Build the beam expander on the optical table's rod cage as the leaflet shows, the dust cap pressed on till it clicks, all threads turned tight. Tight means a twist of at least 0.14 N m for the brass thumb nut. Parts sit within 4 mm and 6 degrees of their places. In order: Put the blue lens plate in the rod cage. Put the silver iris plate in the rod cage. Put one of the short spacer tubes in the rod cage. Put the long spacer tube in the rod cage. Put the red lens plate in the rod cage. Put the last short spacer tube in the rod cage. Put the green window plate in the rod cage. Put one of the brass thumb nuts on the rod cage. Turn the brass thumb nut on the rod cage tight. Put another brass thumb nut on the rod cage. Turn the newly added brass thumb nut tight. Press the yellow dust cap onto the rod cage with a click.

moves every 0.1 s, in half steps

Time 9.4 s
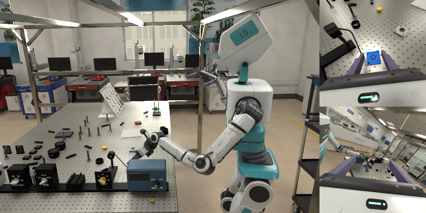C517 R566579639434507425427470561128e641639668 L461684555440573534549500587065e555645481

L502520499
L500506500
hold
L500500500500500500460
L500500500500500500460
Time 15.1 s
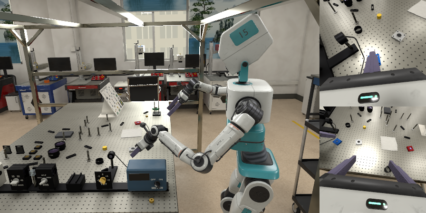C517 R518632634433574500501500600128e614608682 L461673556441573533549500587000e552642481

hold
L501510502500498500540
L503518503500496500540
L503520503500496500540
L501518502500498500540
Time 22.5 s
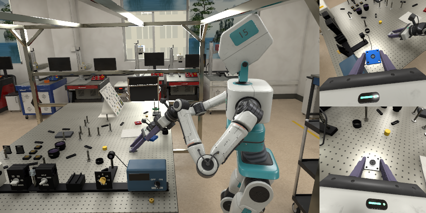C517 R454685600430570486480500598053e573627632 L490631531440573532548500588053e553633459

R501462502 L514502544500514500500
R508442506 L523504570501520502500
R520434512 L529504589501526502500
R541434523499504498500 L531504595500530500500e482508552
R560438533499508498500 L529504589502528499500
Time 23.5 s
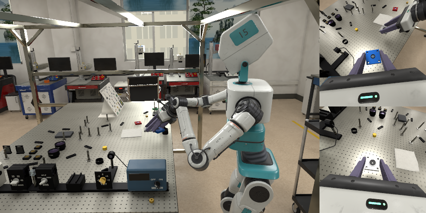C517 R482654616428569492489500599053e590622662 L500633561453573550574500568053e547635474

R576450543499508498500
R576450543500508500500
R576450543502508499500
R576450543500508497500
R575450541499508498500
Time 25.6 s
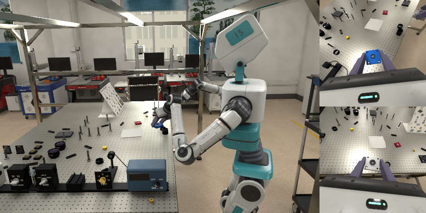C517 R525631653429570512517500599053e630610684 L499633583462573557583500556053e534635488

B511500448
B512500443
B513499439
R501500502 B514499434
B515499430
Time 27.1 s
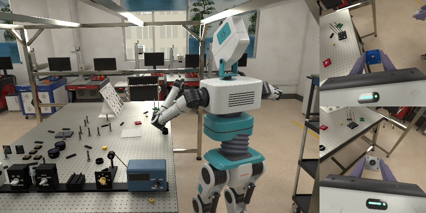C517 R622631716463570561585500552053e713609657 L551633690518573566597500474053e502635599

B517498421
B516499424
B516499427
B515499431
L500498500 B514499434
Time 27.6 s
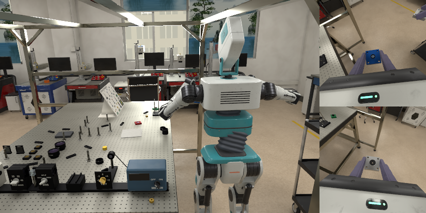C517 R661631716482570569597500526053e732609633 L587633710536573558585500448053e514635638

B513500438
R499498498 L499498498 B512500443
B511499448
B511499453
R500500500 B509500459
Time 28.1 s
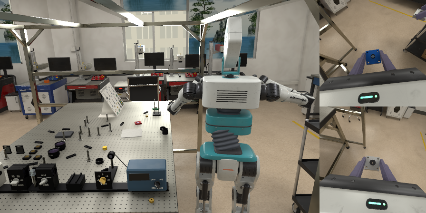C517 R689631708496570572600500505053e742609612 L615633719547573550573500431053e530635664

R498500501 B508500465
L497498500 B506500471
B505500477
B503500484
R498500501 L497500500 B502500490
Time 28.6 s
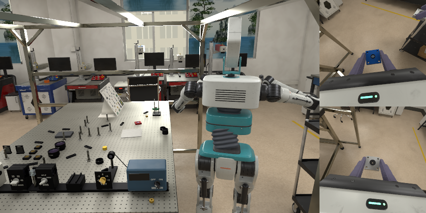C517 R700631704503570572600500496053e745610602 L627633721551573545566500425053e539635675

B502500497
B505500504
B513500511
B522500518
R500502503 B531501525
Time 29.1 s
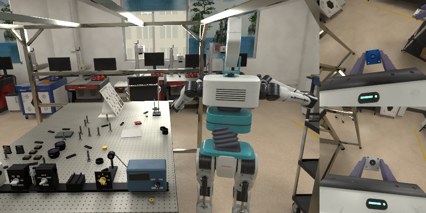C517 R698631714500569572600500500053e746610611 L624633728549573548569500428053e538635678

L498502501 B539501532
R497500503 B545501538
L498500501 B551502543
B557503547
B561503550
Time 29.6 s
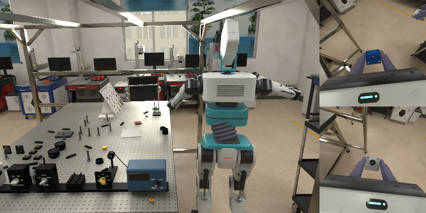C517 R681631754489570571599500516053e746610657 L606633755541573555580500440053e530635692

B564503553
L498500501 B567503556
B568504557
B568504557
B567504556
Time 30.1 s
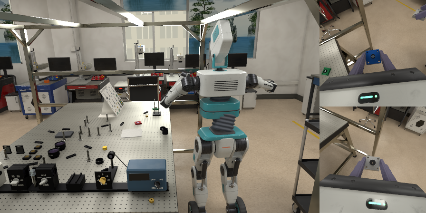C517 R650632802474570567593500537053e734610721 L576633788528573562591500458053e516635709

R499498498 B564503554
R499498498501498502500 B561503551
B557502547
B552502543
L502498499 B546502538
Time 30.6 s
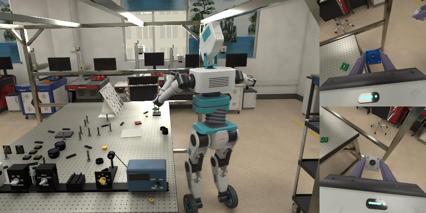C517 R616632837461569560584500554053e713610774 L546633809517573566597500476053e501635721

R502498499 B539501533
B531501526
B522500519
L502498499 B514500512
R503498497500502500500 B506500506
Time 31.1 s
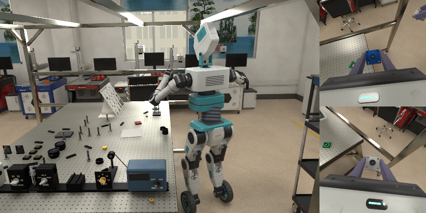C517 R599632850456569557580500561053e699610798 L532633817511573568599500483053e493635726

B501500506
L502498499 B500500514
R502498499 B500500526
R498500501 L497500500 B500500538
R497500500 B500500548
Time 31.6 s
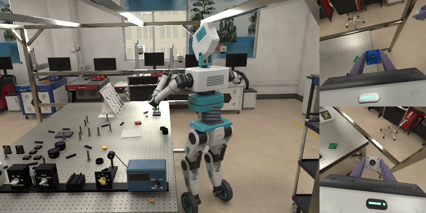C517 R586631849451569553574500567053e691610805 L522633809505573568600500493053e491635717

B501500557
R499498498 L499500498 B501500564
B500500569
R499498498 B500500573
L500500497500498500500 B500500575
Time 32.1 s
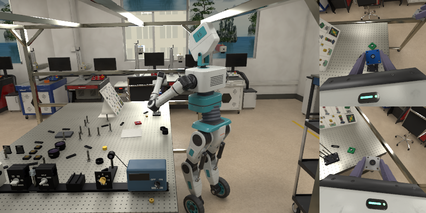C517 R548631839439570539554500584053e662610824 L497633784487573567598500519053e491635688

R500500500500498500500 B500500576
L500500500 B500500575
B500500572
R500500500 B500500566
B500500560
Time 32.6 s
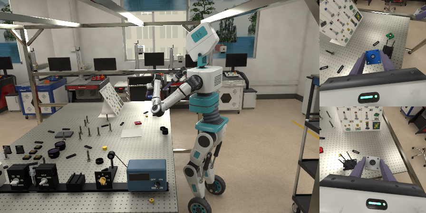C517 R513631818431570520528500596053e626610835 L479633751469573561589500546053e500635657

B500500552
L501500502 B500500543
R503498500 B500500533
B500500522
R501500502 L501498502 B500500510
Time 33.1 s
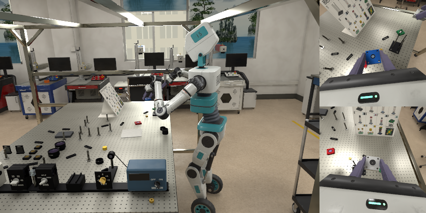C517 R499631805429570511515500599053e606610837 L474633735461573556582500557053e508635642

R503500503 L501498504
hold
L500500500
L500500497500502500500
hold
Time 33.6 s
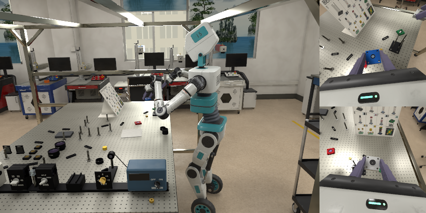C517 R499631806429570511515500599053e606610837 L474633735461573556583500556053e508635642

hold
L506500516500506500500
L514500535500512500500
L524502559500518500500
L531504576500524500500
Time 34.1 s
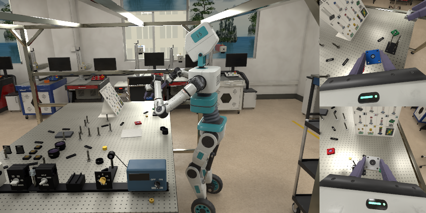C517 R499631806429570511515500599053e606610837 L477634745468573560588500547053e507634647

L536504588500528500500
L539506595501532502500
L539508598501532502500e502494567
L538510597502532499500e506492569
L539512595502532499500e506488566
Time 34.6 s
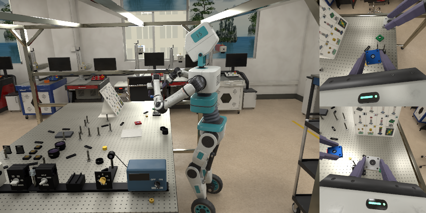C517 R499631806429570511515500599053e606609837 L487636771487574567598500519053e506631665

L540514592501532502500e508486564
L533520582501528502500
L526524564503522500500
L516528537503512500500
L505530512
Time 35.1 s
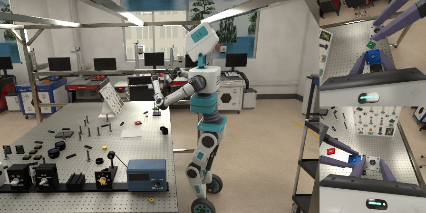C517 R499631806429570511515500599053e606610837 L494643789501573568600500499053e508629678

L500520500500500500500
hold
hold
L500500500
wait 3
L500506500
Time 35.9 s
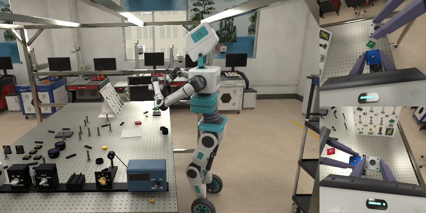C517 R499631806429570511515500599053e606610837 L494645789500573568600500499053e509630677

L500512500
L497514500
L497512500
L500508500
hold
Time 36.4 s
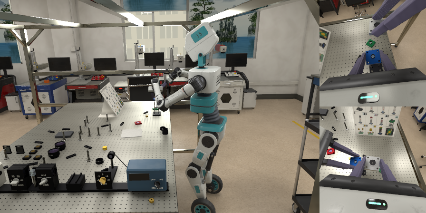C517 R499631806429570511515500599053e606610837 L494648789501573568600500499053e509631677

hold
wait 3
L501496502
hold
hold
hold
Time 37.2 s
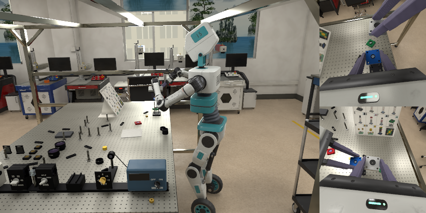C517 R499631806429570511515500599053e606610837 L494648789500573568600500499053e509631677

L500508503
L500516503
L498516501
L498512501
L500508500
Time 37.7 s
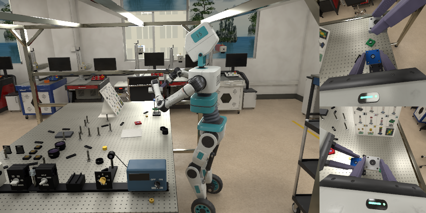C517 R499631806429570511515500599053e606610837 L494650789501573568600500499053e510632676

L503504500
L501502502
hold
L500502503
L500504503
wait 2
L500500503
L498496504
hold
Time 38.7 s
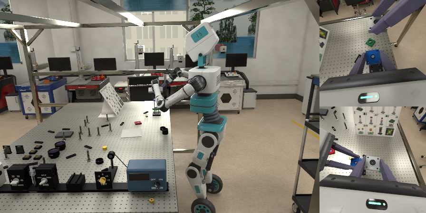C517 R499631806429570511515500599053e606610837 L494651789501574568600500499053e510632676

L498500504
L498500501
hold
L500500500
L502502499
L503502500
hold
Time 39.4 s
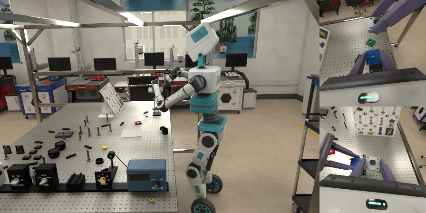C517 R499631806429570511515500599053e606610837 L494651789500573568600500499053e510632676

L503502503
L501502504
L498502504
hold
L498502501
hold
L498504501
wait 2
L500500500
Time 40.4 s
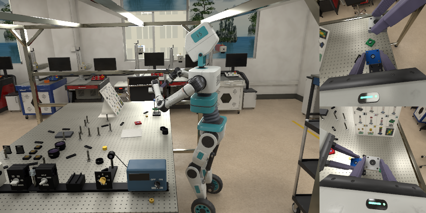C517 R499631806429570511515500599053e606610837 L494651789501573568600500499053e510632676

L500496497
hold
L500500500
L501502502
L503502503
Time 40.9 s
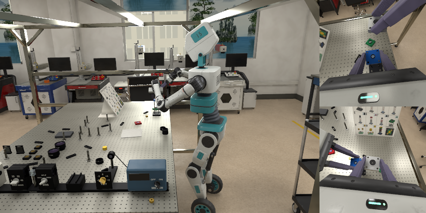C517 R499631806429570511515500599053e606610837 L494651788500573568600500499053e510632676

L501500504
L500500506
L498500504
L495500504
L496500501
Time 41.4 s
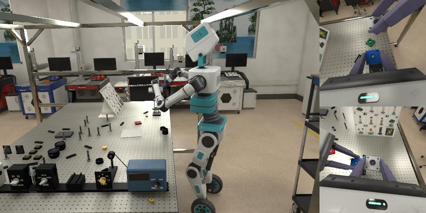C517 R499631805429570511515500599053e606610837 L494651789501573568600500499053e510632676

L496500498
L500502497
L502502499
hold
L500502503
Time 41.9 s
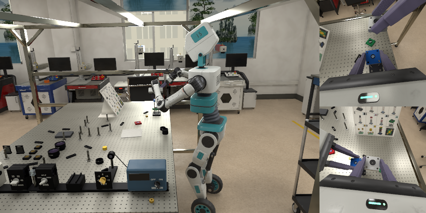C517 R499631806429570511515500599053e606610837 L494651788500573568600500499053e510632676

hold
hold
hold
L501516502
L501536502
L498556501e518526493
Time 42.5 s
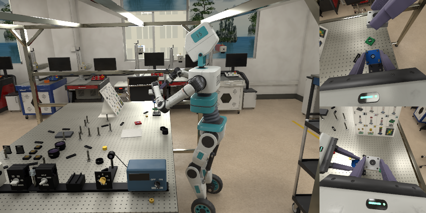C517 R499631806429570511515500599053e606610837 L494657789501573568600500499053e511634675

L498564501e520528493
L501568502e519526492
L501568502e519524492
L500568500
L500564500
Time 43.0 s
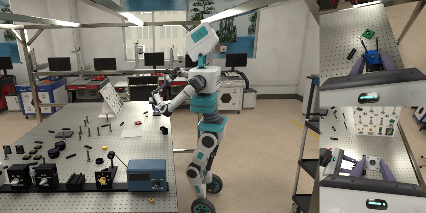C517 R499631806429570511515500599053e606610837 L494676788501573568600500499053e516641673

L500550500
L501534502
L500518500
hold
hold
hold
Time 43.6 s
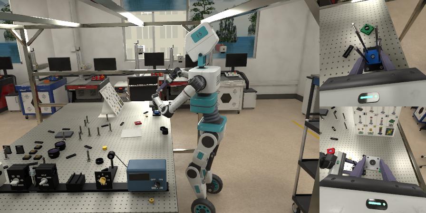C517 R499631806429570511515500599053e606610837 L494682788501573568600500499053e518643672

L500500500500500500519
hold
hold
hold
hold
L500500500
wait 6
L500486494
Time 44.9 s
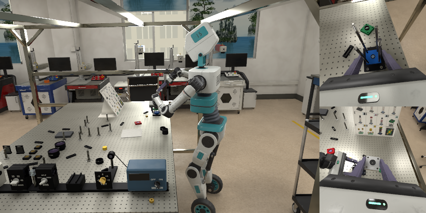C517 R499631806429570511515500599053e606610837 L494682789501573568600500499072e518643672

L500466487
L499444477
L500426469
L499412464
L499404462e476478484
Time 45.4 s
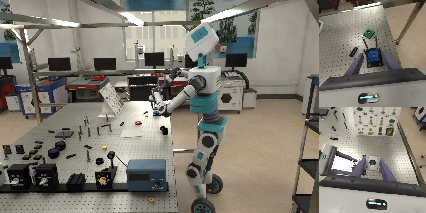C517 R499631806429570511515500599053e606610837 L494665782500573568600501499072e513640667

L499402462
L498408457499498498497
L482436439499490498500
L468470420500482500500
L459496409500476500500
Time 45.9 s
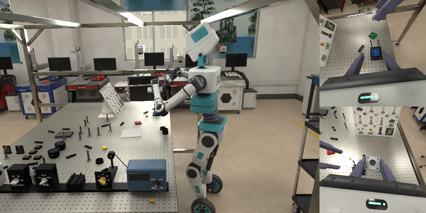C517 R499631806429570511515500599053e606609837 L491645766495573568600501507069e508635657

L454508403500472500500e515520419
L452512401500470500500
L452514401500470500500
L452514401500472500500
L452514401500472500500
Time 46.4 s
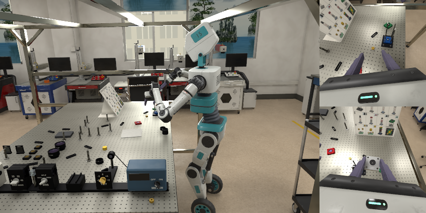C517 R499631806429570511515500599053e606609837 L478648738476572565594501534069e513639634

L454512400498470501500
L454512400500470503500e536498425
L454512400501472502500e538494428
L454512400500472500500e538486431
L454512400500470500500
